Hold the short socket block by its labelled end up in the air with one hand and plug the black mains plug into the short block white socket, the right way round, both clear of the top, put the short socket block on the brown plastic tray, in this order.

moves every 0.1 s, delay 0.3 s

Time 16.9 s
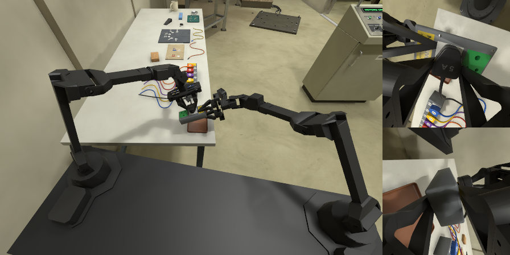C552 R512641385405528490472404503035 L503639389531595500405531496039

R481412488511496516500 L501517491
hold
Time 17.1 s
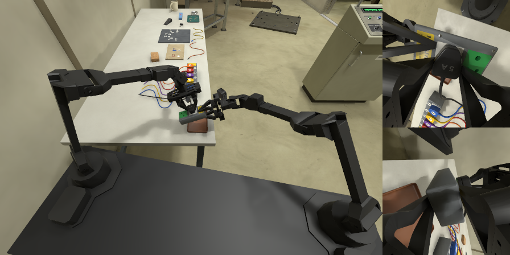C552 R512641385404528490472404503035 L503640389532595500405532496039

R482414489
hold
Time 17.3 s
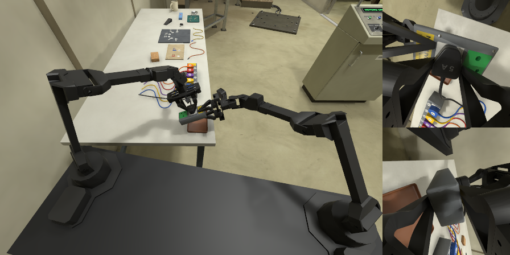C552 R512641384404527489472404503035 L503640389532595500406532496039

hold
R487432493508499512500 L502510494499503501500
